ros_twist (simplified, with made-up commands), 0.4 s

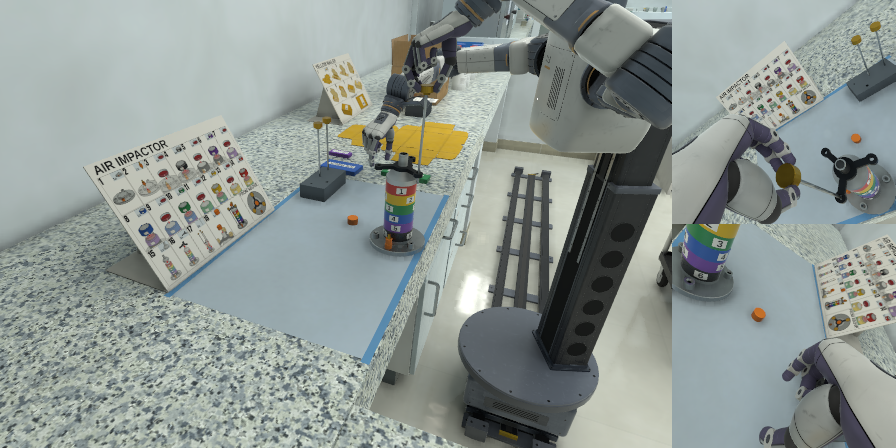R 540 -110 114, 0 0 -100, 66 75 0, 37, tips 15 11 125, 15 82 125, 6 44 74, -10 40 66, -21 39 60. L 466 226 398, 3 0 -100, -96 26 -2, 19, tips 13 -30 124, 23 -64 125, 6 -65 125, -10 -43 56, -22 -42 51. Base. Camera 594 1094 567, 6 -87 -49, -100 -6 0

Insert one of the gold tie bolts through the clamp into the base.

right_twist: {linear: {x: 0.000, y: 0.000, z: 0.000}, angular: {x: 0.00, y: 0.00, z: 0.00}}
right_gripper: {position: 0.037}
right_thumb: {thumb_x: 0.000, thumb_y: 0.000, thumb_z: 0.000}
right_index: {index_x: 0.000, index_y: 0.000, index_z: 0.000}
right_middle: {middle_x: 0.000, middle_y: 0.000, middle_z: 0.000}
right_ring: {ring_x: 0.000, ring_y: 0.000, ring_z: 0.000}
right_little: {little_x: 0.000, little_y: 0.000, little_z: 0.000}
left_twist: {linear: {x: 0.000, y: -0.001, z: -0.177}, angular: {x: 0.00, y: 0.00, z: 0.00}}
left_gripper: {position: 0.005}
left_thumb: {thumb_x: 0.000, thumb_y: 0.000, thumb_z: 0.000}
left_index: {index_x: 0.000, index_y: 0.000, index_z: 0.000}
left_middle: {middle_x: 0.000, middle_y: 0.000, middle_z: 0.000}
left_ring: {ring_x: 0.000, ring_y: 0.000, ring_z: 0.000}
left_little: {little_x: 0.000, little_y: 0.000, little_z: 0.000}
cmd_vel: {linear: {x: 0.000, y: 0.000}, angular: {z: 0.000}}
